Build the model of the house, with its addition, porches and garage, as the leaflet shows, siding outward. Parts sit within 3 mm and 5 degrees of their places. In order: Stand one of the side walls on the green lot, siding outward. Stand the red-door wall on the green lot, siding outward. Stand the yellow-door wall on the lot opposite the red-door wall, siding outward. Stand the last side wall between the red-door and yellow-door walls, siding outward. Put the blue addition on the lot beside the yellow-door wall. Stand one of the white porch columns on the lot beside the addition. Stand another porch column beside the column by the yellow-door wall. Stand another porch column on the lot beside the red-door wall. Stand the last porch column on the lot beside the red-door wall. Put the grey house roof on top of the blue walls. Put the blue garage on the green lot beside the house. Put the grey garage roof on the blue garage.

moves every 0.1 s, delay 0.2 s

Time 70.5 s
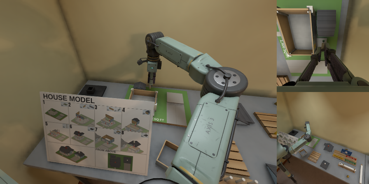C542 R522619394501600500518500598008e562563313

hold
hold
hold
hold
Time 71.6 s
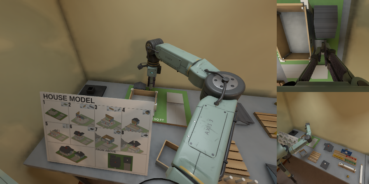C542 R523623394500600500519500598008e563565313

R500508500
R500505500
hold
hold
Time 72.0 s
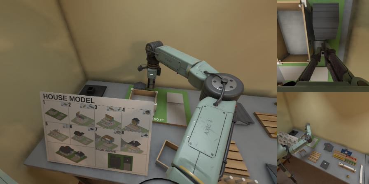C542 R523627394500600500519500598008e563566313

hold
hold
R500500500500500500510
hold
hold
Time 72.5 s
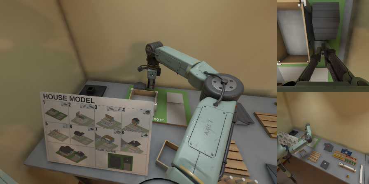C542 R523627394500600500519500598008e563566313

hold
hold
hold
hold
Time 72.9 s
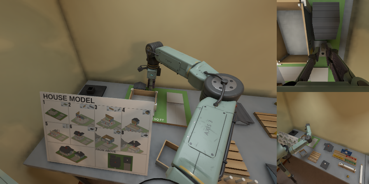C542 R523627394500600500519500598019e563566313

hold
hold
hold
R500493500
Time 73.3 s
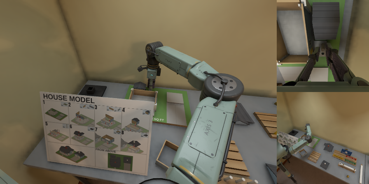C542 R523627394500600500519500598019e563566313

R501485499
R503477494
R508474486500499500505
R516477470500498500500
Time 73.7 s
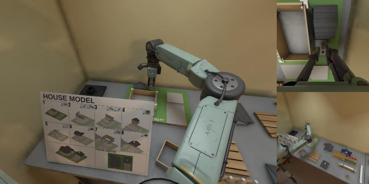C542 R523623394500600500519500598019e563565313

R524484454500497500500
R529491444500496500500
R531496441499496500500
R532499440499496500500
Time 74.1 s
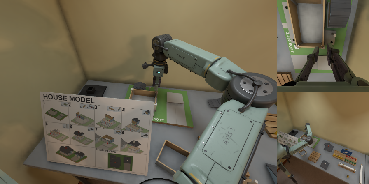C542 R532614376500600501515499599024e576558297

R531500440499496501500
R532500439499495501500
R532500439499495500500
R531501440499496500500
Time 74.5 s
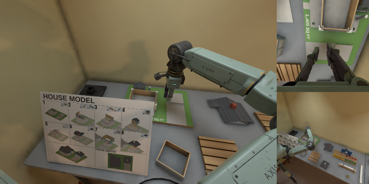C542 R544614354500600501510499600024e588557279

R531501440498496500500
R532500440498496500500
R532500440499496500500
R531501440499496500500
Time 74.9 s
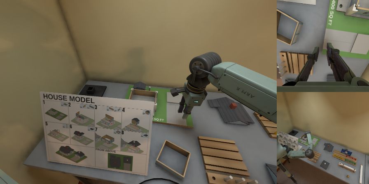C542 R557614329500600501503499600024e596558251

R531501440499496500500
R531501441499496500500
R531501441499496501500
R529504445499496500500e474508439
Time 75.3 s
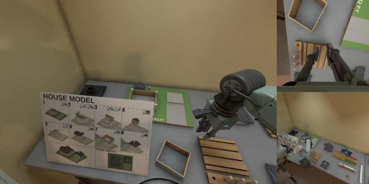C542 R570614304500600501498499600024e595564221

R526507449499496500500e469499444
R522511457499497500500e472503454
R517514467499498500500
R511514482
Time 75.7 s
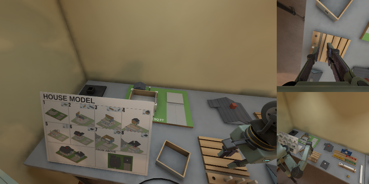C542 R581616282500600501492499600024e585568195

R505512492499499500500
R501507498
hold
R500500500
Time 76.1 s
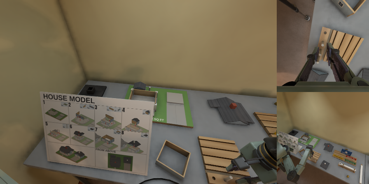C542 R585621275500600500490500600024e579573186

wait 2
R500505500
R500511500
R501517500
R500519500500500499476
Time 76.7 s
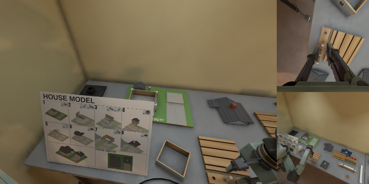C542 R585623275500600500490500600024e579574186

R500516500
R500511500
hold
R500502500
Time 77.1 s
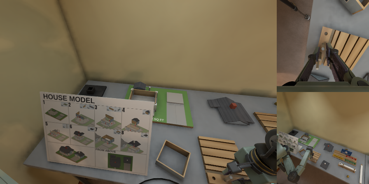C542 R585629275501600500490500600016e579577185

R500502500
hold
R500501500
R500495500
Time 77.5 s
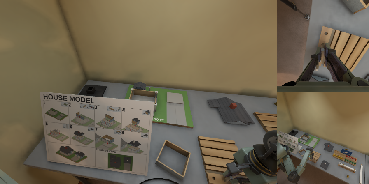C542 R585630275501600500490500600009e579577185

R499488501
R496479509
R491473521
R483474538
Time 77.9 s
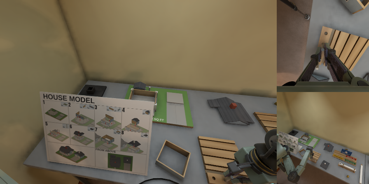C542 R584627275501600500490500600008e580575187

R477479551
R474484558
R473487561501501501500
R473490560
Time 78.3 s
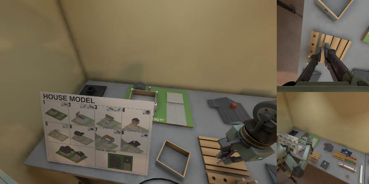C542 R578618289501600499490501600008e588567201

R472490562
R473490561
R473490561
R473491560
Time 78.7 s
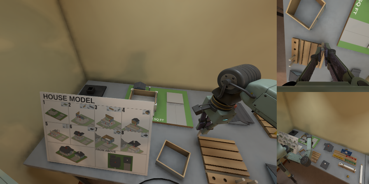C542 R567613315500600499491501600008e595559230

R472491561
R472491562
R473490561
R474490560
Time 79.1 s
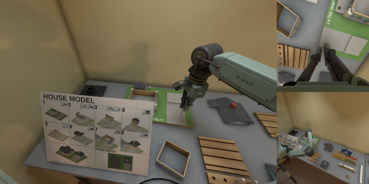C542 R555608340500600499491501600008e593554259

R474492561
R474496562501501499500
R474503561
R477517554
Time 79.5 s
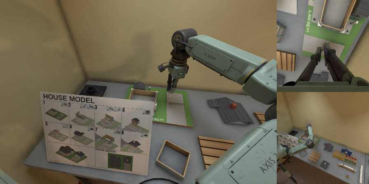C542 R542604370500600499491501600008e578553292

R481530547501500500500
R489538530
R495537515
R501528505
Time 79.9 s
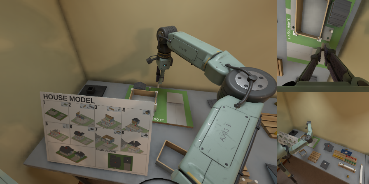C542 R533612391500600499492501600008e566560309

R502518501
R501509499
hold
hold
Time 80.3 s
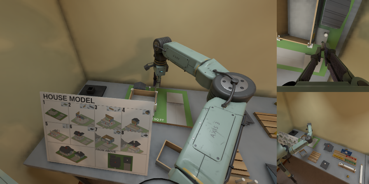C542 R532622393500600500492500600008e566564310

R501500500
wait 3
R500503501
R501505501
R501507500
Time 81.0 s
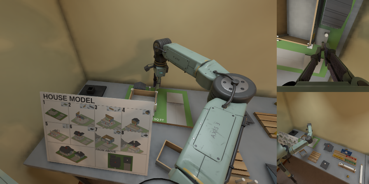C542 R532622393500600500492500600008e567564310

R501507500
R500507500
R500509500499500500500
R500510500
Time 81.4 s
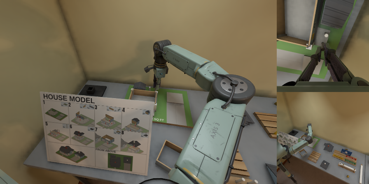C542 R532624393500600500492500600008e567565310

hold
hold
hold
hold
